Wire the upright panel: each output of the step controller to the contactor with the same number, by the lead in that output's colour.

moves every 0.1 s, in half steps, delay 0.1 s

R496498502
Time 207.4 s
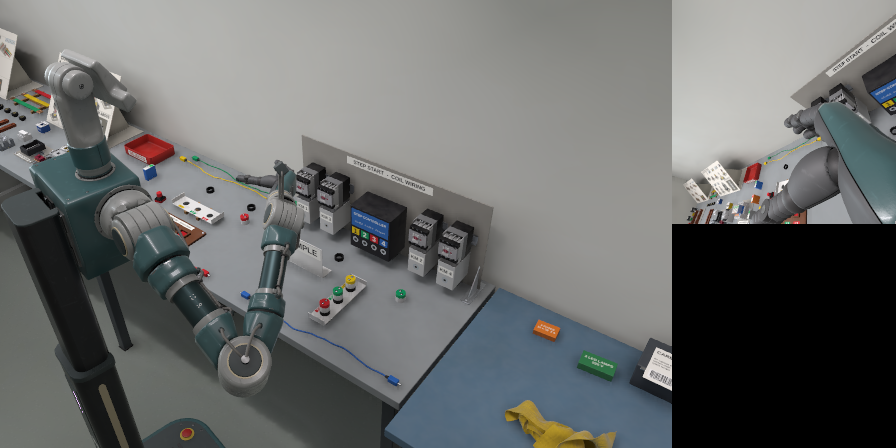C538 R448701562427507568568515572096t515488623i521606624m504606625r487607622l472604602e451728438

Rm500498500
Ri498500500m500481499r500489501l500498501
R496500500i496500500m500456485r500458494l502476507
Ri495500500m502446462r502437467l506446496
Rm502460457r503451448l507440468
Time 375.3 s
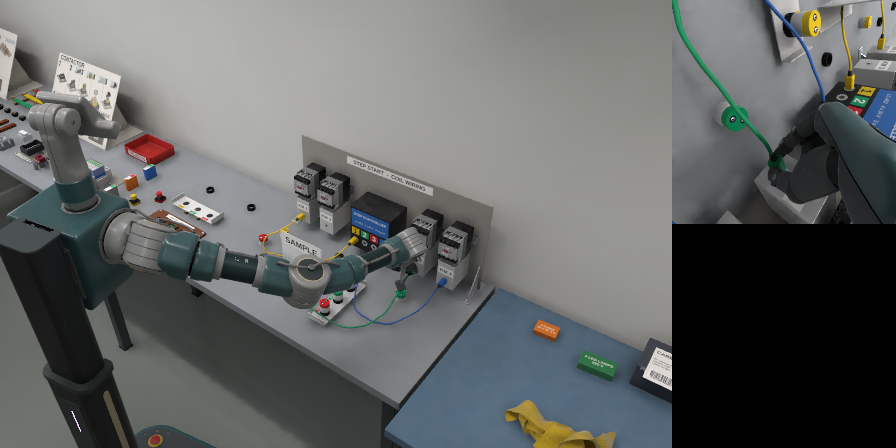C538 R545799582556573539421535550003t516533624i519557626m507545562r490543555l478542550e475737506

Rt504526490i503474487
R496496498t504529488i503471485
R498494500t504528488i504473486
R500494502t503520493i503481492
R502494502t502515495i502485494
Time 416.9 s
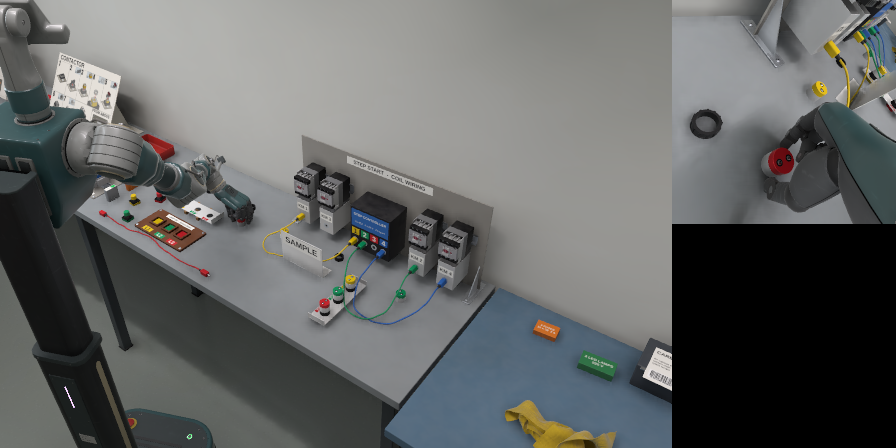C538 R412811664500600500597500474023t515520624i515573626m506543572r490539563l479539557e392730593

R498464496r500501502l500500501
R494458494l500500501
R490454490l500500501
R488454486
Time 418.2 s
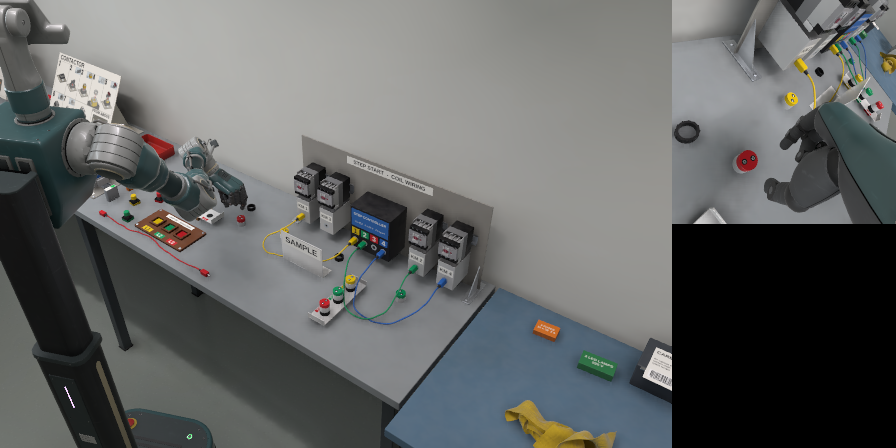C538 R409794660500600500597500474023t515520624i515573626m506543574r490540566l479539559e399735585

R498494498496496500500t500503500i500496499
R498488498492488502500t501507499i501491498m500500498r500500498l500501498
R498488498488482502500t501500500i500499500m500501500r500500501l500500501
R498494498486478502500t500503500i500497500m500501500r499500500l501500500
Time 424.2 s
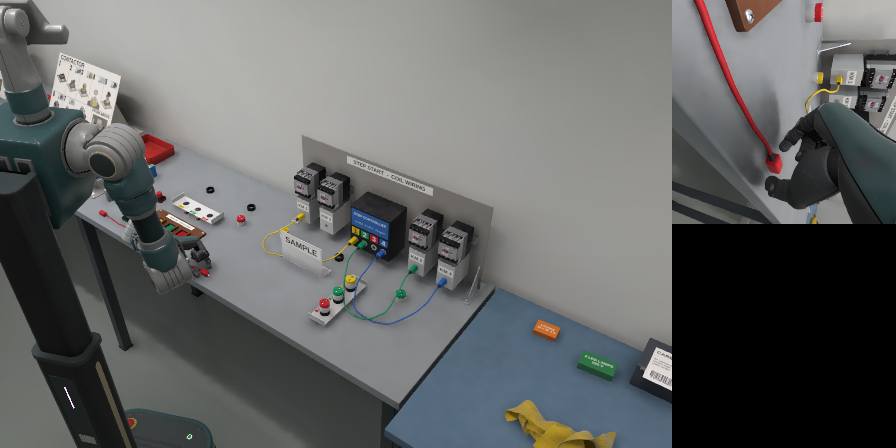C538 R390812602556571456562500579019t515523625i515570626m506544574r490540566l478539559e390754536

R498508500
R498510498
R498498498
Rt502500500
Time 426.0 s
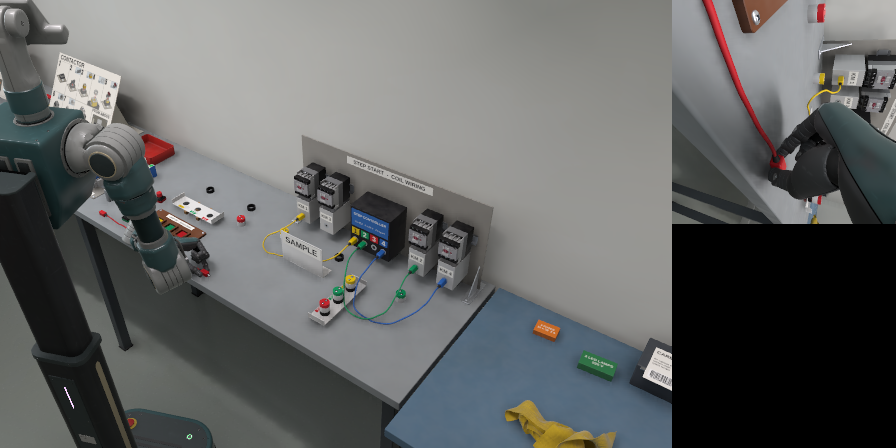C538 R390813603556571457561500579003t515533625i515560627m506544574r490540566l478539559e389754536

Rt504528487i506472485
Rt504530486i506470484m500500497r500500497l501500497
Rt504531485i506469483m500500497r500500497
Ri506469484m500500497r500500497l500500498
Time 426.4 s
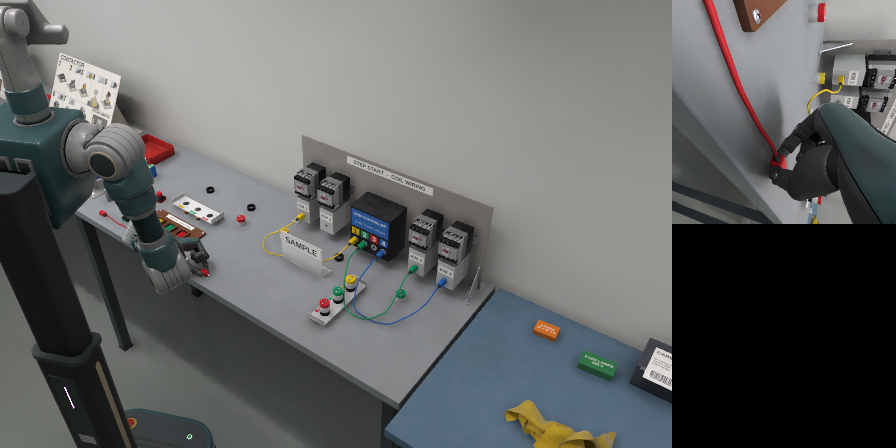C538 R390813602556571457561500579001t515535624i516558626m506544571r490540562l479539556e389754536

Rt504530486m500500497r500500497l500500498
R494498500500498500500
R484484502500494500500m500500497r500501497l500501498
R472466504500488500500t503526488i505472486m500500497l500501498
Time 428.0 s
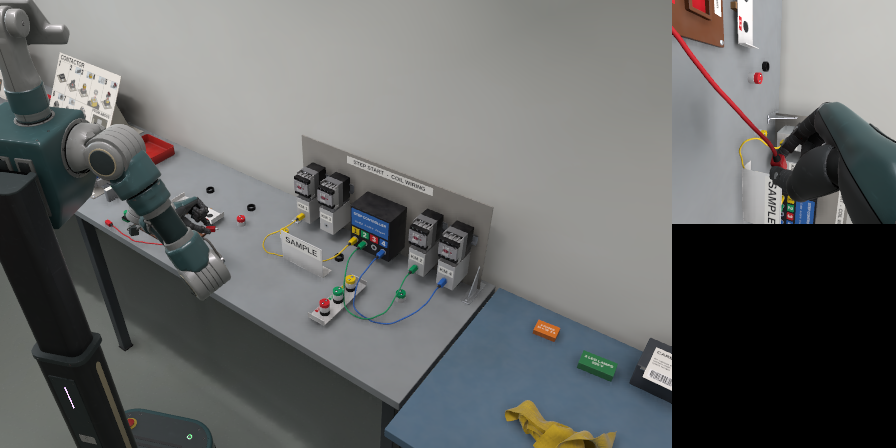C538 R400777608571570501502497600002t515535624i516558625m507545563r490543556l478542551e416744521

R554496499500486500500t504520493i504479492m500500499l500500499
R536498499500490500500t503514496i502485495
R518498498502494500500
R504498498t504514496i499484494
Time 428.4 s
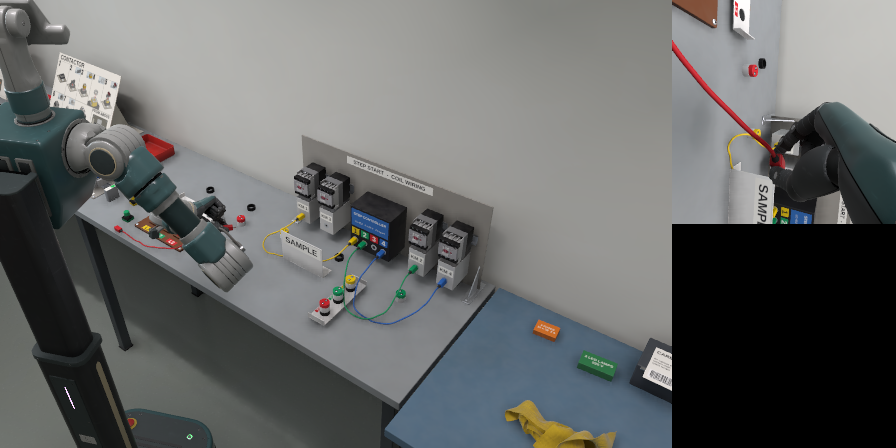C538 R411776608570571508492496600002t515535624i518559626m507545562r490543555l478542550e430733516

Rt504515495i502485494
hold
hold
hold
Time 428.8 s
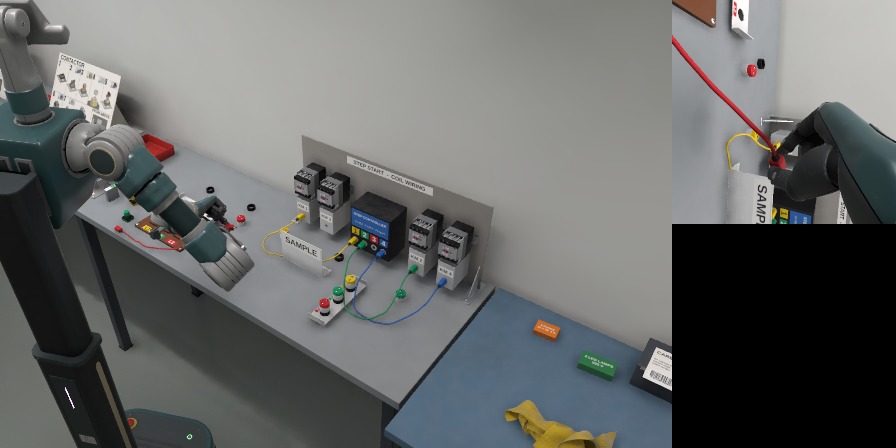C538 R411776608570571509492496600003t517534624i517559626m507545562r490543555l478542550e431732515

hold
B500499500
B498493500
B494482500
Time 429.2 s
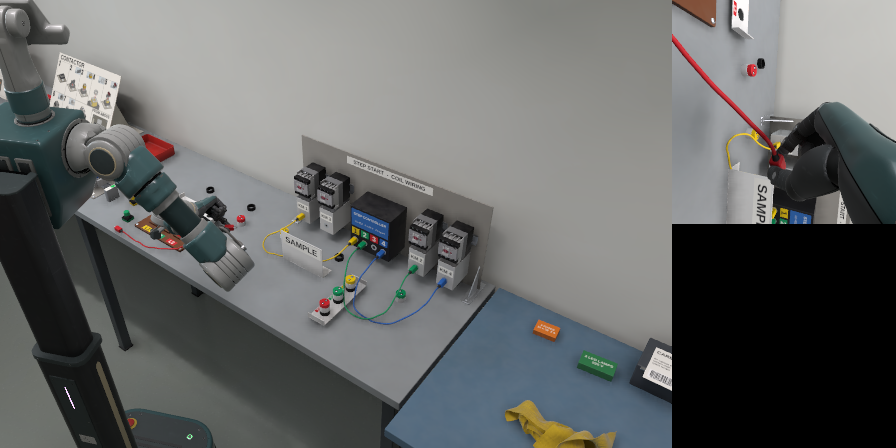C538 R411776608570571509492496600003t517534624i517559626m507545562r490543555l478542550e431732515

B490470500
R504500494500500500500 B488462500
B487458500
B487460500
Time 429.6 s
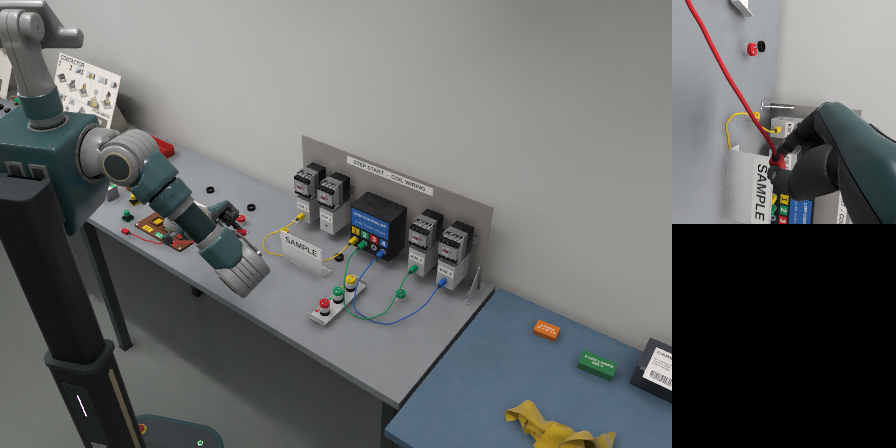C538 R423776600570570509492496600003t517534624i517559626m507545562r490543555l478542550e442732509

B489465500
B492475500
B495486500
Rt501515495m500500501l501500501
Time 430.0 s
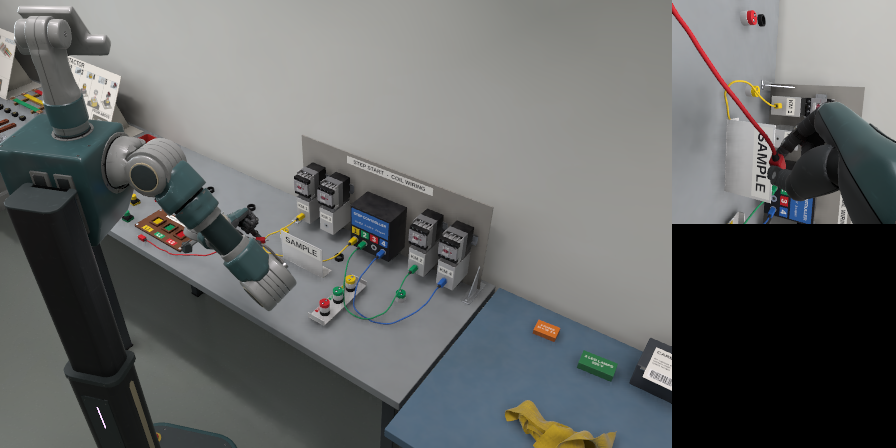C538 R436776592570571509492496600003t517534624i517559626m507545562r490543555l478542550e455733501

hold
hold
hold
hold
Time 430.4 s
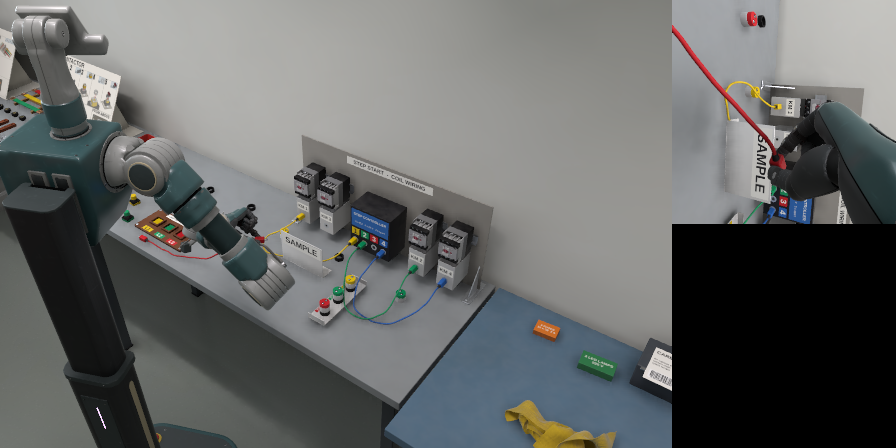C538 R435776593570570509492496600003t516534624i517559626m507545563r490543556l478542551e455733500

hold
hold
hold
hold
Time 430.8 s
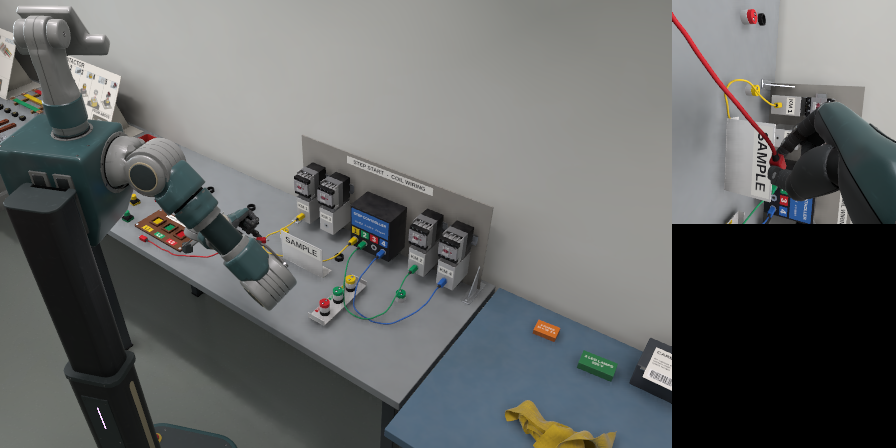C538 R436776593570570509492496600003t516534624i517559626m507545563r490543556l478542551e456732500

hold
R518498498500494500500
R542496497500486500500
R564494497502480500500
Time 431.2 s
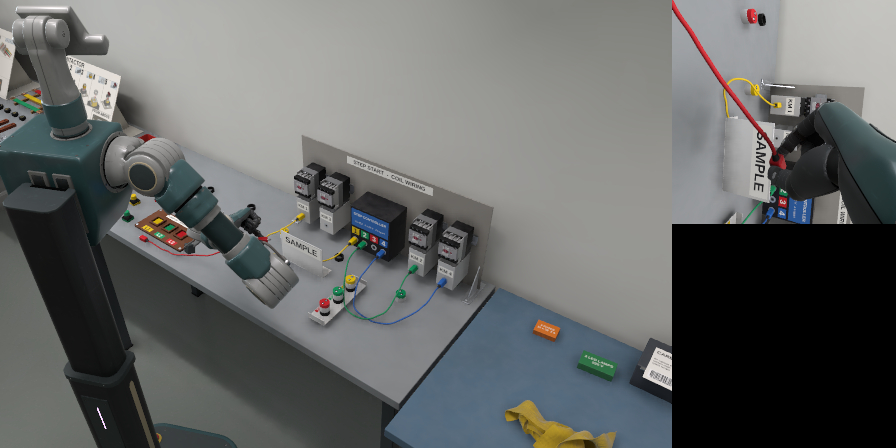C538 R439776593570570511489496599003t516534624i517559626m507545563r490543556l478542551e458731500

R578492497502474500500
R586490497502468500500
R590488496504464500500
R590490498504464498500
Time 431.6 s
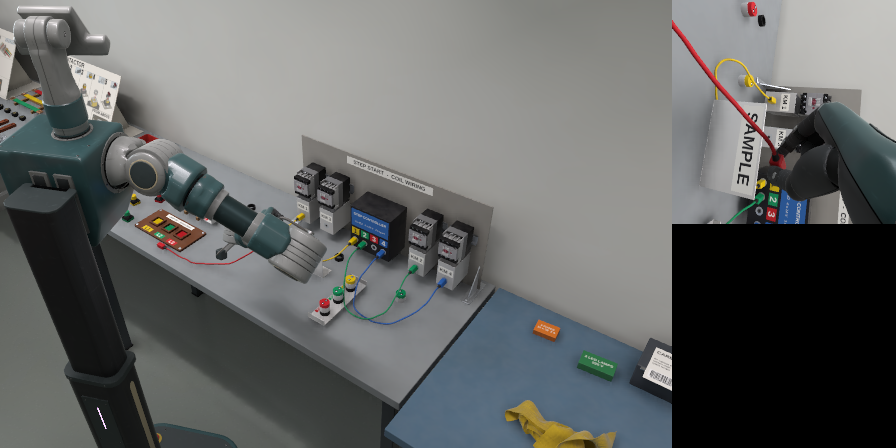C538 R456775592566570526468494595003t516534624i517559626m507545563r490543556l478542551e473709496

R586492501504464498500
R580496501502466500500
R572500501502468500500
R562504501502474500500e510458516
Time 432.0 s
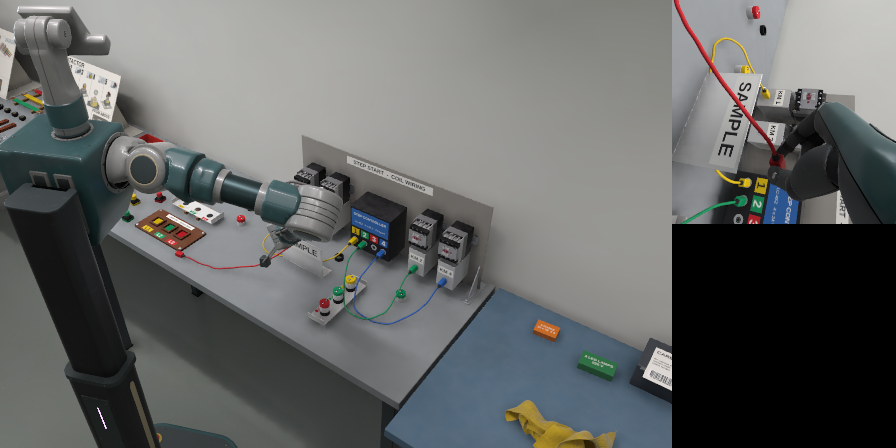C538 R475774593558569544445493583003t516534624i517559626m507545563r490543556l478542551e483684497

R552508499502478500500e504484508
R548508501502480500500e500500502
R544510499502482500500
R546512501502484500500
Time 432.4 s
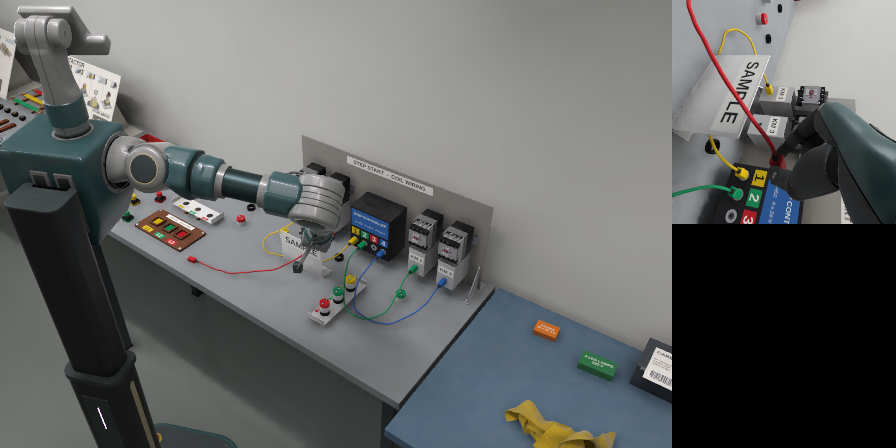C538 R488777593550568553432493573003t516534624i517559626m507545563r490543556l478542551e484679499

R546522499502484500500
R548528499502484500500e498534516
R548532499500484500500e498536524
R548538501500488500500e497546530
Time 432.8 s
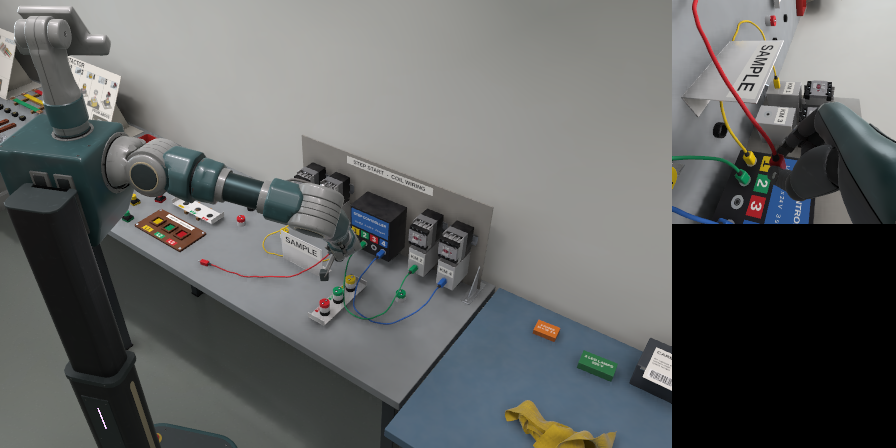C538 R499782594543567560424492564003t516534624i517559626m507545563r490543556l478542551e483685501

R544544501500492502500t500515495e493552534
R532538503500496500500e493544532
R520528502e494532526
R508512498
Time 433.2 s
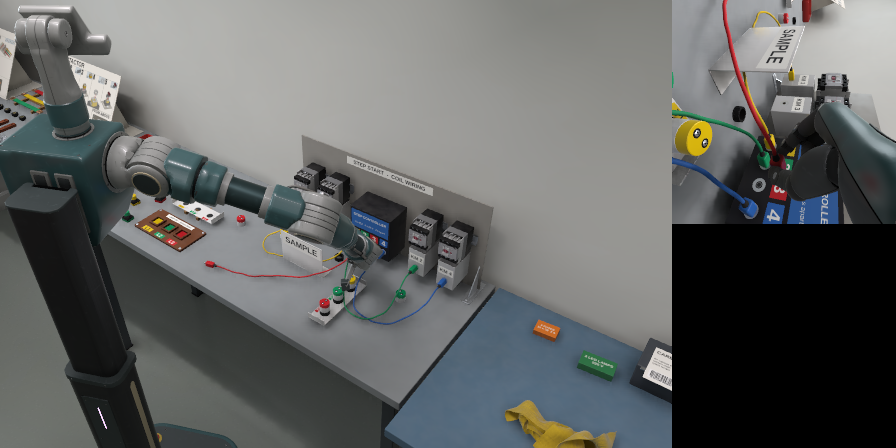C538 R508791595540567562421491560002t516534624i517559626m507545563r490543556l478542551e482695507

R500500498500500500500
hold
hold
hold
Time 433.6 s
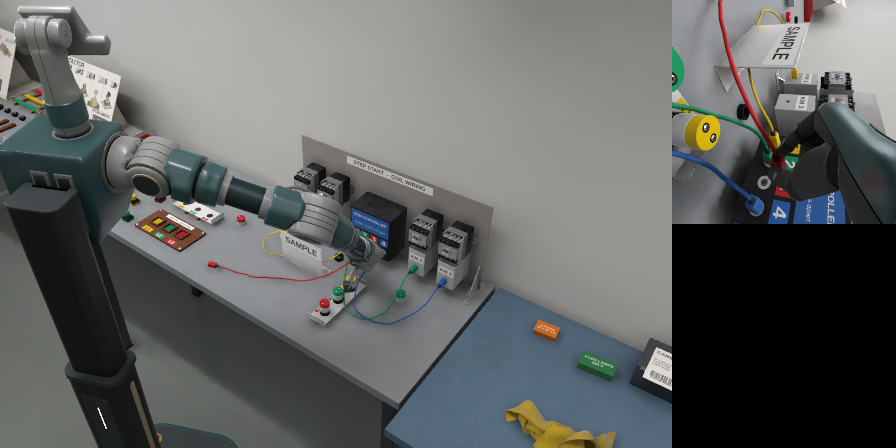C538 R509792596540568562420491560002t515534624i517559626m507545563r490543556l478542551e482696509

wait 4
R500500500
R502504502500498500500
R502506504498498500500
R504506504e500506518
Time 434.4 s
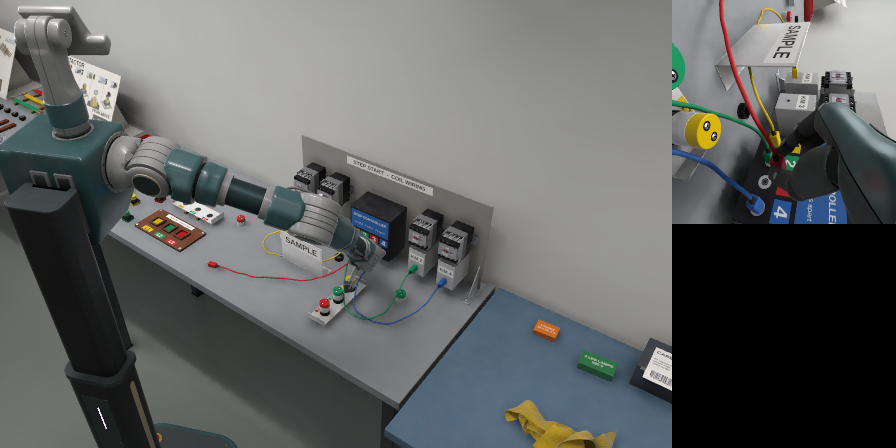C538 R509793596539568563420491559002t515534624i517559626m507545563r490543556l478542551e482698510

R502506502e500506520
R504504504500500500500e498510516
R502506502e498512516
R502508502
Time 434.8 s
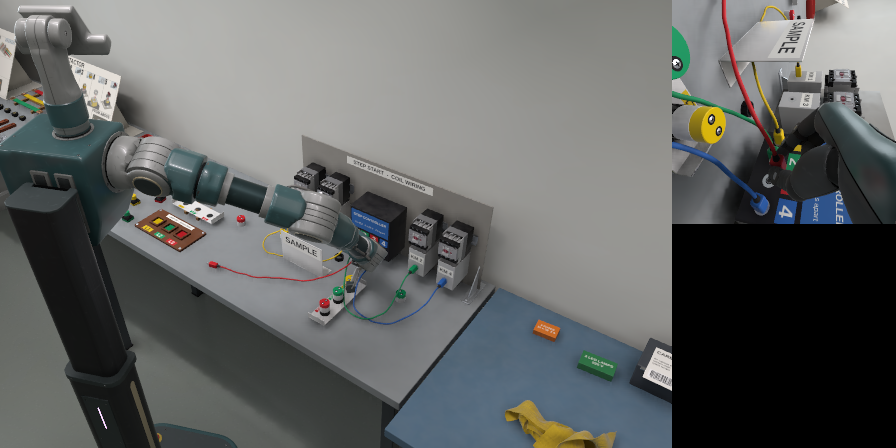C538 R511794597539568562420492559002t515534624i517559626m507545563r490543556l478542551e482698513

R502506504498500500500
R502506502
R502504502
R502506502500498500500e496510522
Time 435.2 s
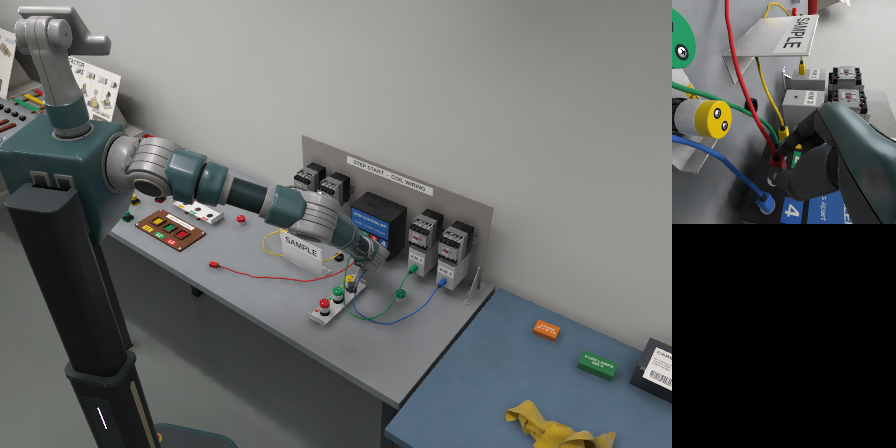C538 R512796598539569561420492559002t515534624i517559626m507545563r490543556l478542551e481700515

R502506504t503515495e496508526
R504504506
R502506504498500500500
R502504504
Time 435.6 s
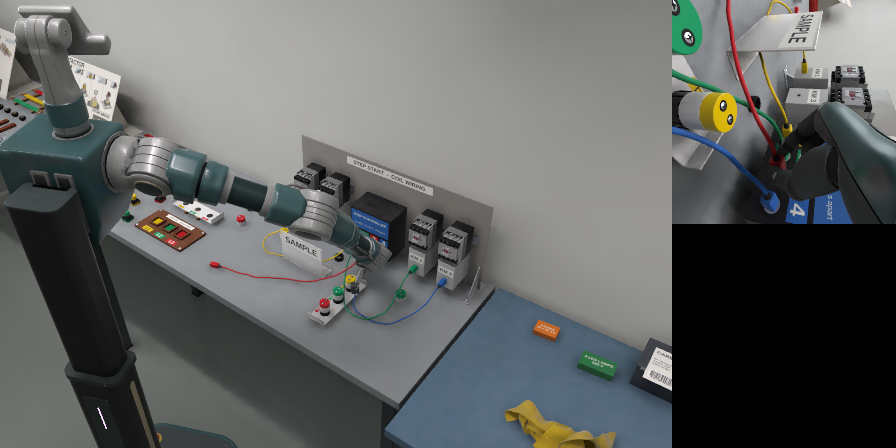C538 R513798599538569562419492559003t516534624i517559626m507545563r490543556l478542551e481701519

R504500504
R504500504e498506522
R502498504
R500496506
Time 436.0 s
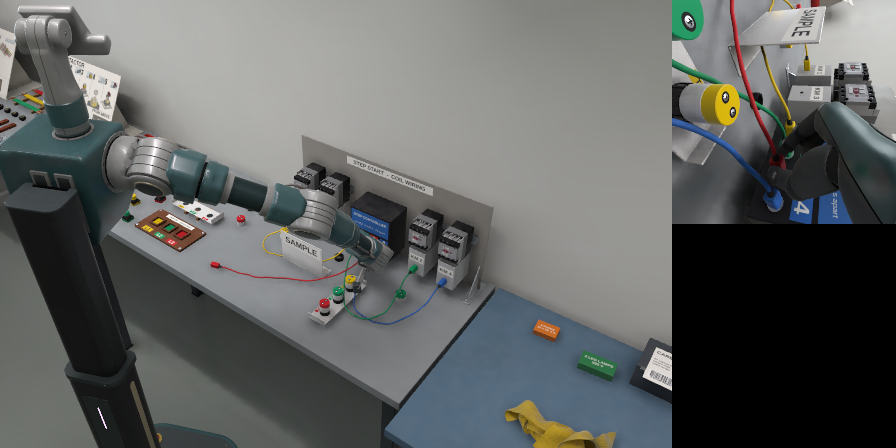C538 R514799600538570561419493559003t517534624i517559626m507545563r490543556l478542551e480702522

R500498504
R500498504
R502498502e496504518
R500498502e498502520
